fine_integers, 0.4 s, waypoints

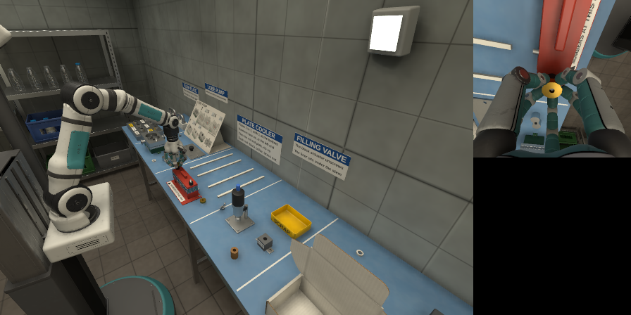R 496 268 118, 0 0 -100, -82 57 0, 23, tips 0 -20 145, 19 -6 145, 12 15 145, -11 16 144, -19 -6 145. Base. Camera 323 -829 786, 38 77 -51, 90 -44 0
49617,26753,11849,-14547,27818,-12,2293,0,-1982,14491,1949,-551,14496,1185,1510,14467,-1093,1601,14445,-1908,-560,14492,0,0,0

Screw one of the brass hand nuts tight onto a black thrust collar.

49713,26773,11752,-1523,31357,-9,799,0,102,13194,-1146,-578,12509,-917,-182,12872,704,-294,12752,1083,-276,12500,22,0,2
